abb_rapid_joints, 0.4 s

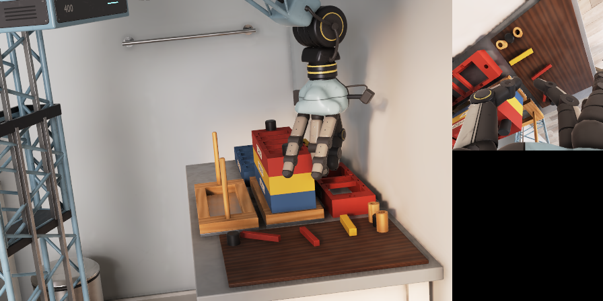R joints 42 81 53 94 -83 54 148, 742 -68 157, 0 -2 -100, -19 -98 2, 23, tips 0 -24 176, 30 124 157, 0 22 178, -30 125 157. Torso joints 818. Base. Camera 1041 -1423 537, -35 91 -24, 94 33 -9
MoveAbsJ [41.6,81.5,53.2,93.8,-83.3,53.8,148.4], vmax, fine, tool0;
g_MoveTo 22.6;
Set_thumb [0.0,-23.8,176.0];
Set_index [30.3,124.3,157.0];
Set_middle [0.0,22.1,177.9];
Set_ring [-30.3,124.5,156.7];
Set_torso [818.4];
Set_base [0.0,0.0,0.0];

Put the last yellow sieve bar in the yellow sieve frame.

MoveAbsJ [38.1,79.5,49.6,91.2,-77.5,50.5,171.8], vmax, fine, tool0;
g_MoveTo 22.4;
Set_thumb [0.0,-23.7,176.1];
Set_index [30.3,124.5,156.8];
Set_middle [0.0,22.2,177.8];
Set_ring [-30.3,123.9,157.6];
Set_torso [819.5];
Set_base [0.1,0.0,0.0];
